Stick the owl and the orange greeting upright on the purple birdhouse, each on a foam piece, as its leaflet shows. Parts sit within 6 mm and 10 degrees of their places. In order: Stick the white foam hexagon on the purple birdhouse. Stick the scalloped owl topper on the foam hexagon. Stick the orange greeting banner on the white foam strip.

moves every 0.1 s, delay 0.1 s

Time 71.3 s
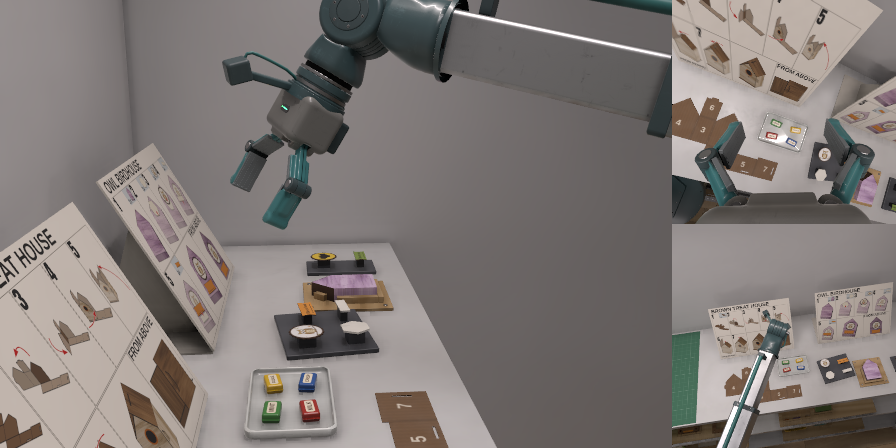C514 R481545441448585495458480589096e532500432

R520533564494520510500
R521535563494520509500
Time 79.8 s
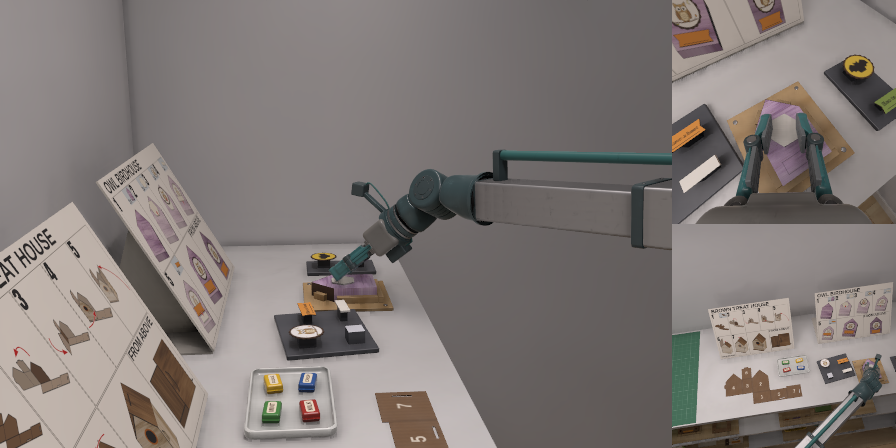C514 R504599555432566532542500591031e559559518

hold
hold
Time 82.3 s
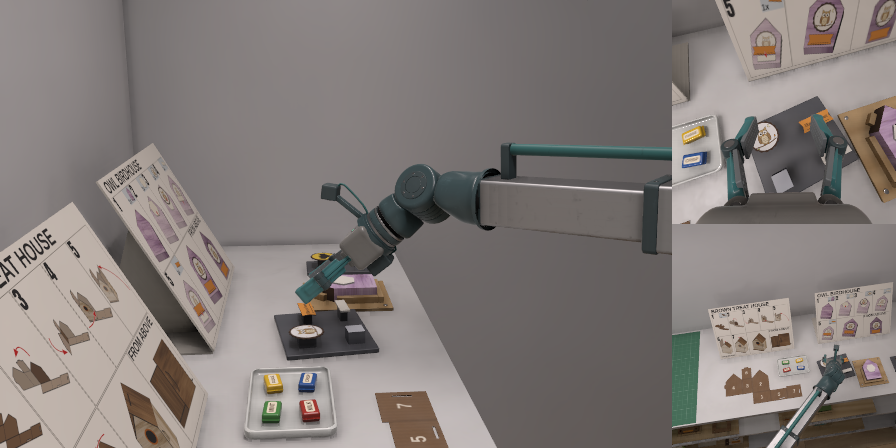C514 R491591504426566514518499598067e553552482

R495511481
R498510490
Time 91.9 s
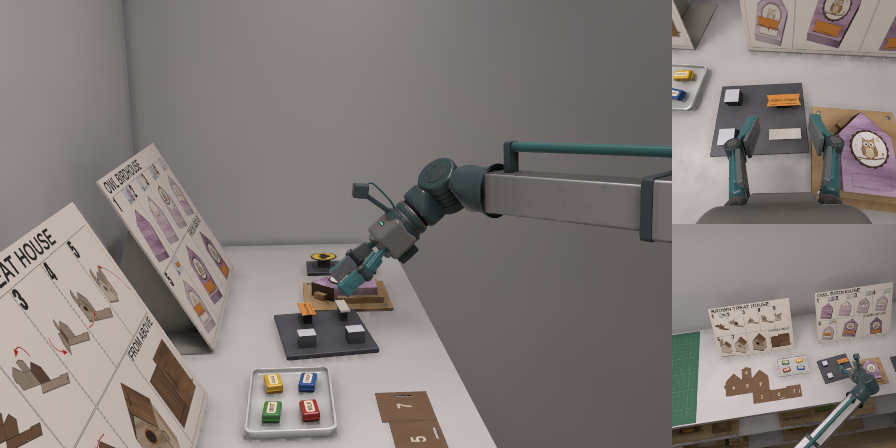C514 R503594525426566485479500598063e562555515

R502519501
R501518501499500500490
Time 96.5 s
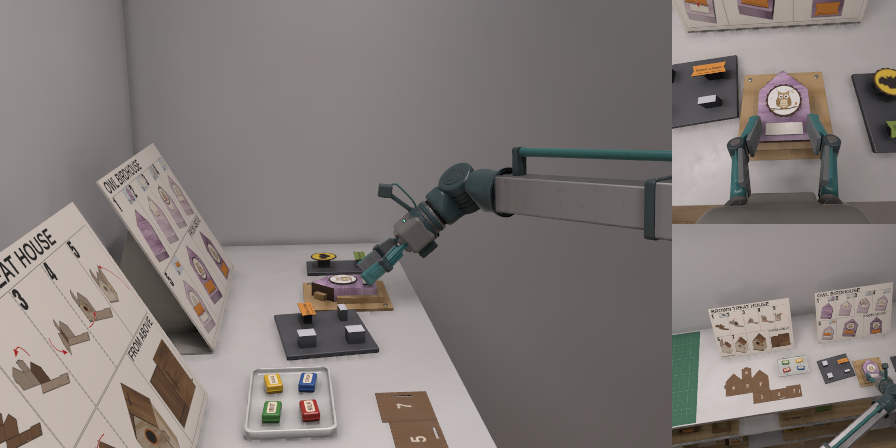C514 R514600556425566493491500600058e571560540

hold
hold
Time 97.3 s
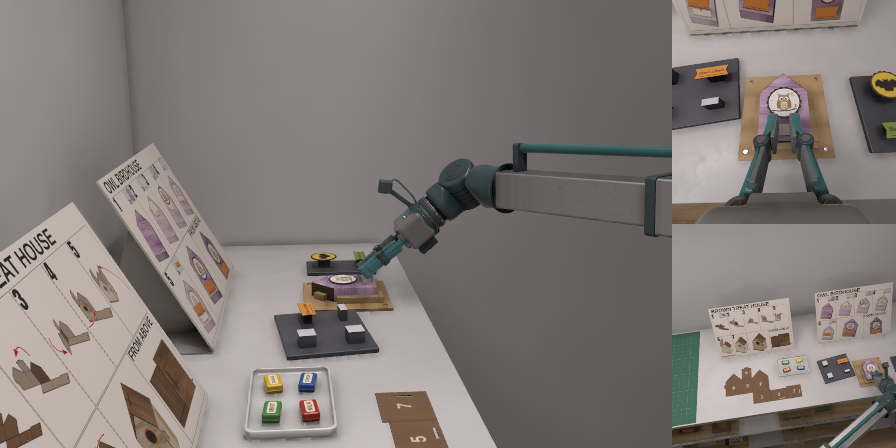C514 R514599556425566493491500600014e571559540

R500505500
R500506500
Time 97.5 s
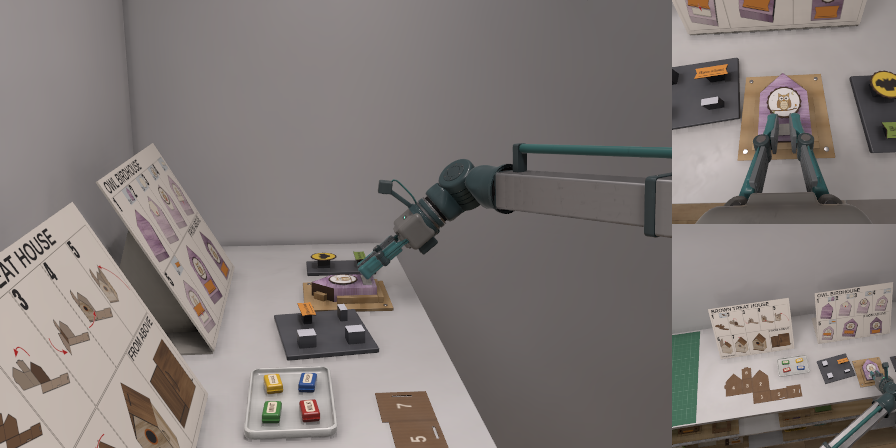C514 R514599556425566493491500600014e571559540

R500506500
hold
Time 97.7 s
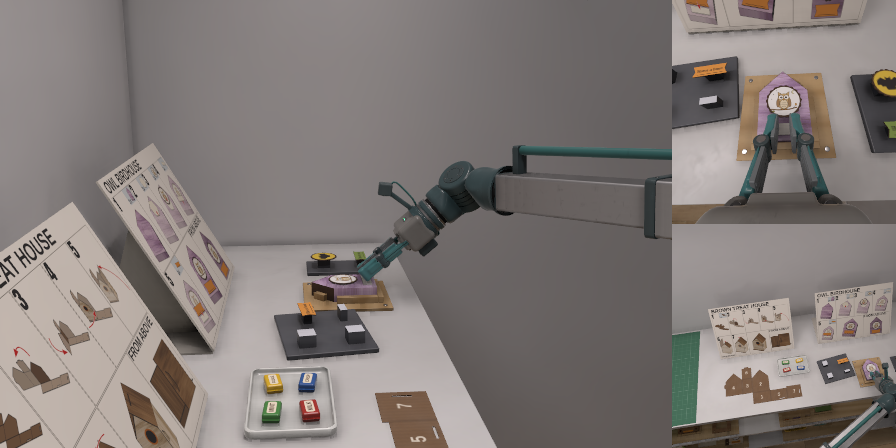C514 R514600556425566493491500600014e571560540

hold
R500498499
R498491497500499499536
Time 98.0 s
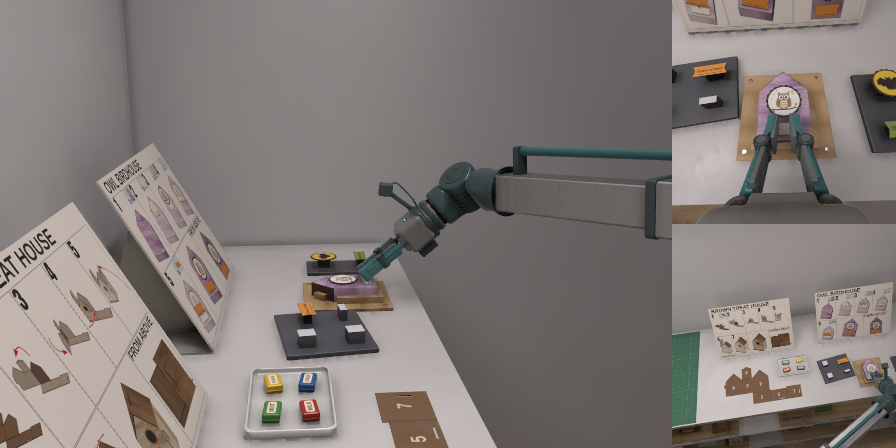C514 R514600556425565493492500600014e571561540

R493482491
R486475482500498500540
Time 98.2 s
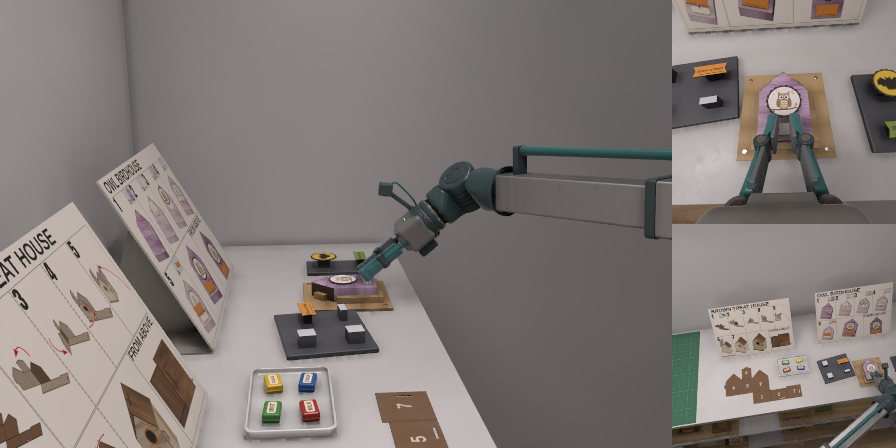C514 R514599556425566493491500600014e571560540

R477476470500497500540
R469481460500496500540
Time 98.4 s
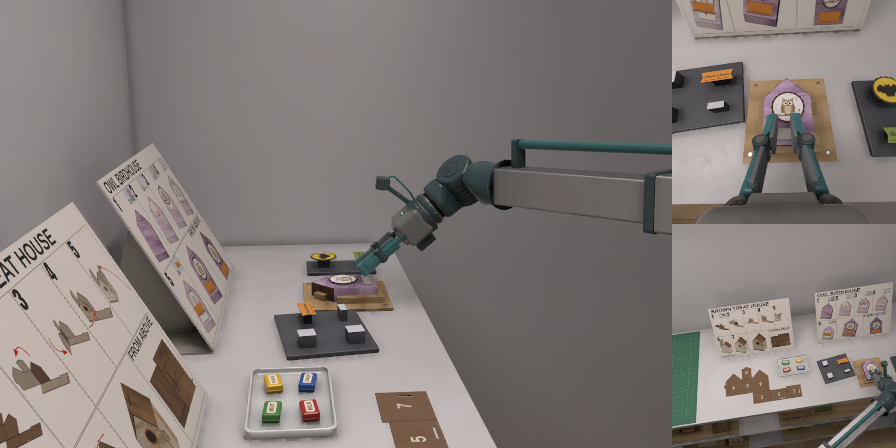C514 R513596554425566492490500600020e570556538

R464488453500496500540
R461493449500495500528
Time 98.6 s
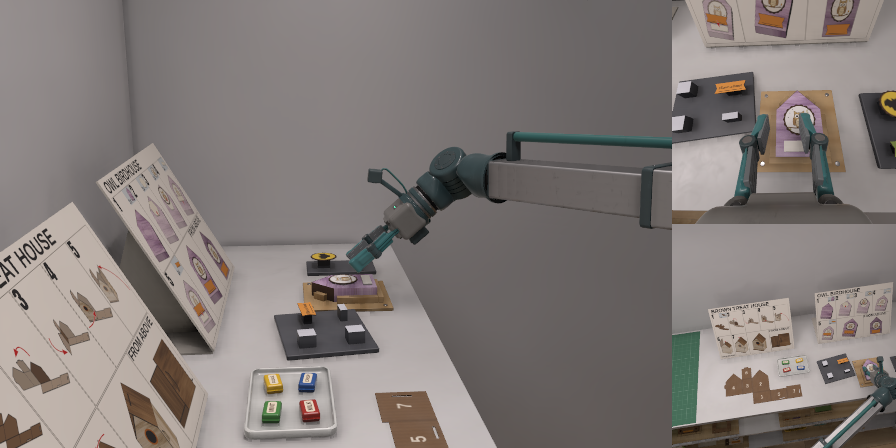C514 R508592548425566491488500599045e566553533

R460497448500495500500
R461500449500495500500
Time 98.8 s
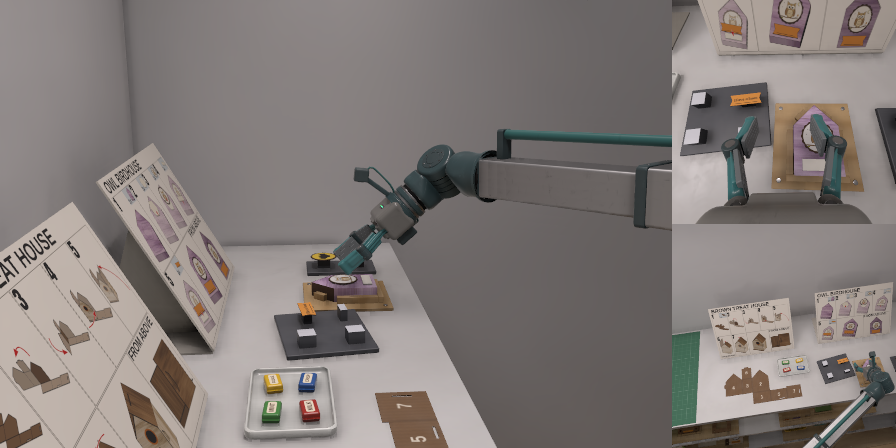C514 R502591540426566489486500599072e560552527

R465504455500496500500
R473508464500496500500
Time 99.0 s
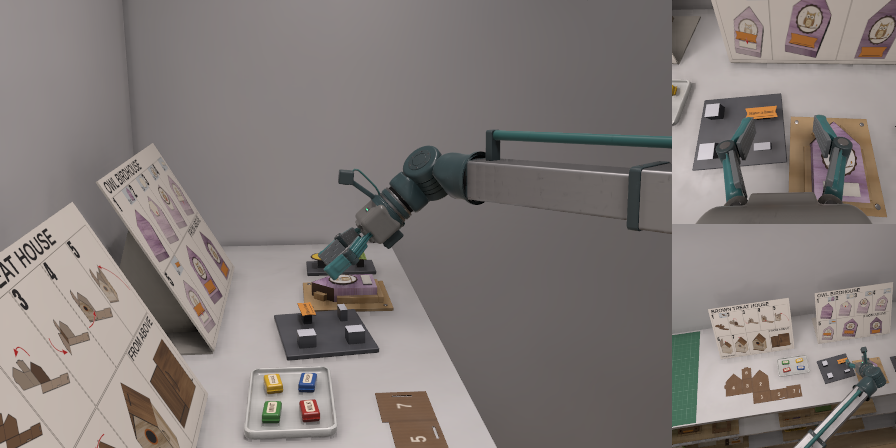C514 R496590532426566487483500599073e554552520

R482510476
R489511486500498500500
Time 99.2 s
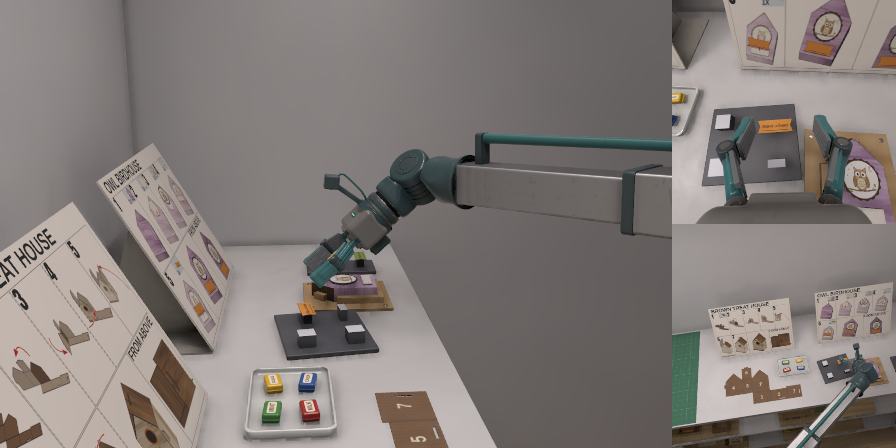C514 R491591525426566486481500598073e550552515

R494510493
R497508497
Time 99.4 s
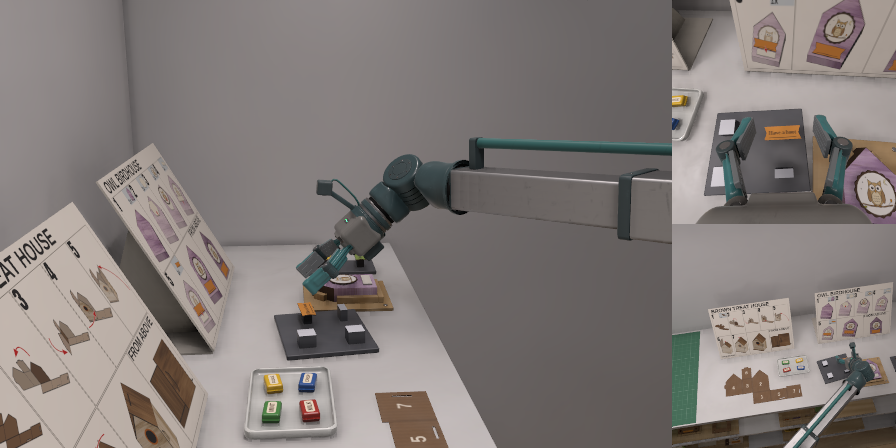C514 R489593522426566485480500598073e548554513

hold
hold
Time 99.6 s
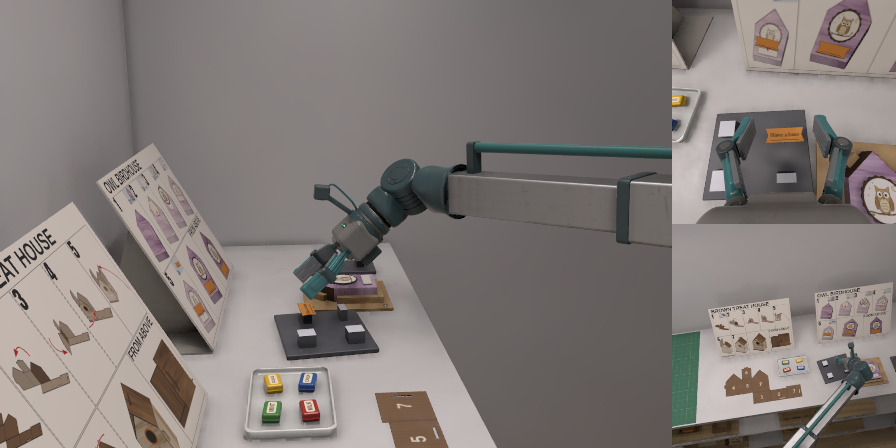C514 R488595521427566484479500598073e547555512

hold
hold
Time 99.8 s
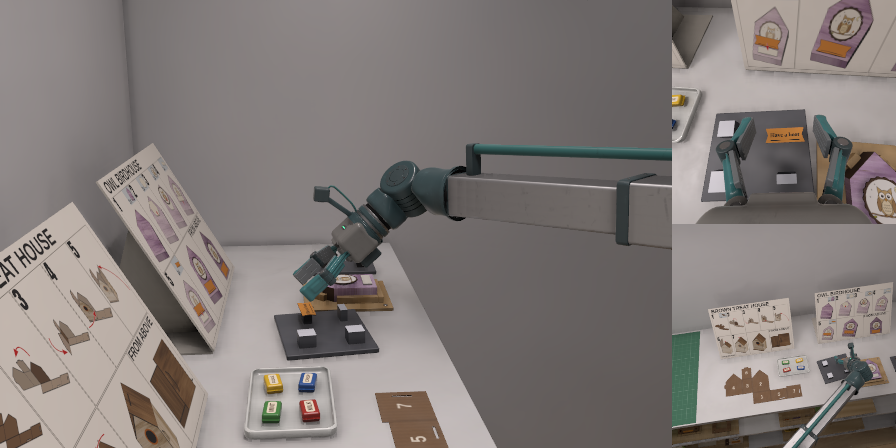C514 R488595521427566484479500598073e547556512

R502507501500499501500
R503513501
R503518501
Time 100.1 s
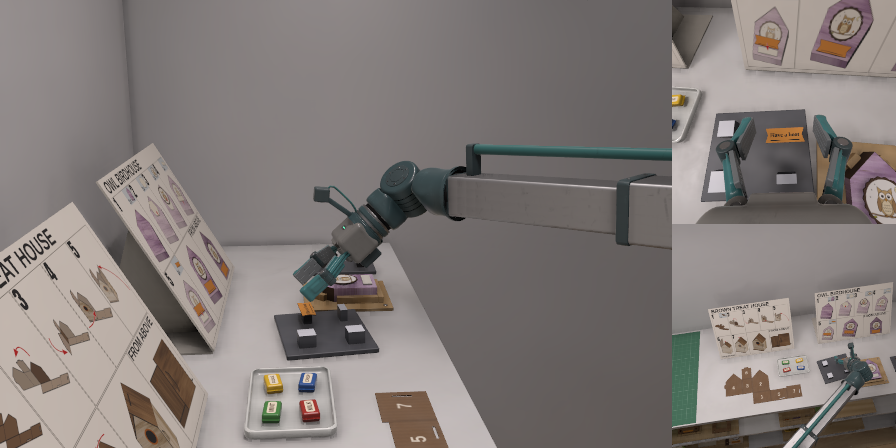C514 R488595521426566484479500598073e547556513

R502517500501499500500
R501514500
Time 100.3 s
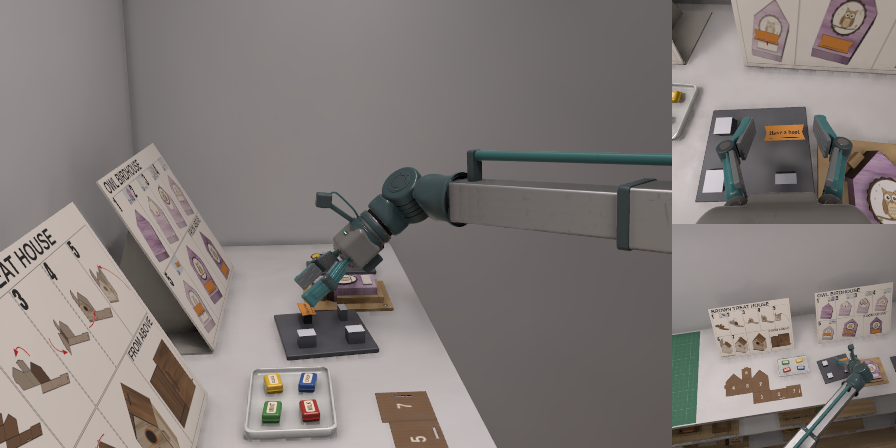C514 R489598522426565484479500598073e548559513

R500510500
R500506500
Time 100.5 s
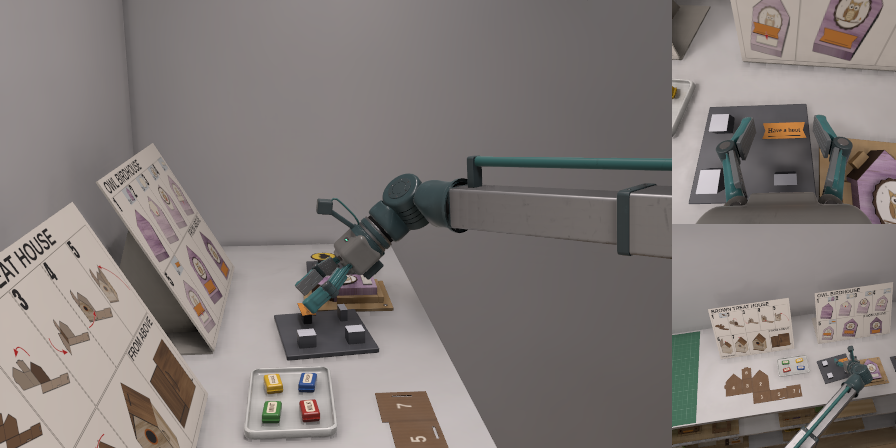C514 R489601522426566484478499598073e548561513

hold
hold
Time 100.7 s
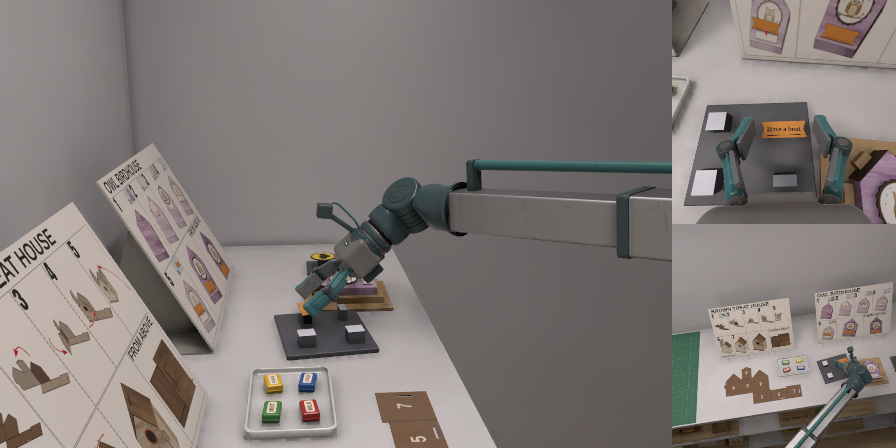C514 R489602522426566484478499598073e548562513

R500500500500500500483
hold
hold
